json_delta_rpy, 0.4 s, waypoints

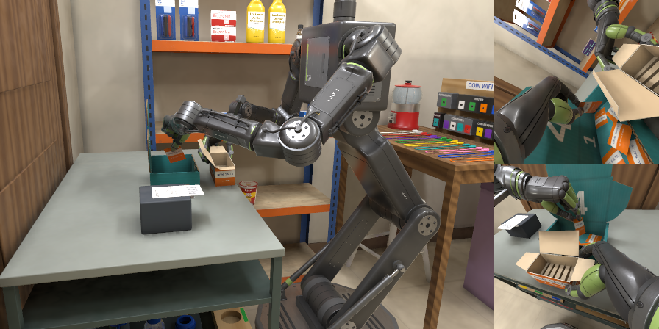R 380 -94 63, -1 67 -74, 100 0 -1, 54, tips 14 12 124, 23 81 126, 6 81 125, -10 43 56, -22 41 51. L 523 -56 115, 30 -49 -82, 12 87 -47, 0, tips 15 -40 124, 16 -55 125, 6 -45 63, -10 -43 56, -22 -42 51. Base. Camera 593 1127 372, -24 -94 -26, -97 24 2

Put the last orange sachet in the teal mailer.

{"right": {"position": {"x": 0.0, "y": -0.3, "z": 0.0}, "grip": 0.41, "thumb": {"thumb_x": 0.1, "thumb_y": 15.1, "thumb_z": -1.9}, "index": {"index_x": -0.6, "index_y": -7.1, "index_z": -1.0}, "middle": {"middle_x": 0.5, "middle_y": -7.9, "middle_z": -2.1}, "ring": {"ring_x": -0.1, "ring_y": -0.6, "ring_z": 0.1}, "little": {"little_x": 0.4, "little_y": 0.0, "little_z": 0.0}}, "left": {"position": {"x": 10.7, "y": -7.9, "z": -59.3}, "rotation": {"roll": -0.5, "pitch": 0.0, "yaw": -0.6}, "thumb": {"thumb_x": 1.0, "thumb_y": -14.5, "thumb_z": -5.9}, "index": {"index_x": 2.2, "index_y": 12.9, "index_z": -5.0}, "middle": {"middle_x": 0.0, "middle_y": 0.1, "middle_z": -0.2}, "ring": {"ring_x": -0.1, "ring_y": -0.3, "ring_z": -0.2}, "little": {"little_x": 0.4, "little_y": 0.0, "little_z": 0.0}}, "base": {"forward": 0.1, "left": -0.1, "turn_left": 0.0}}
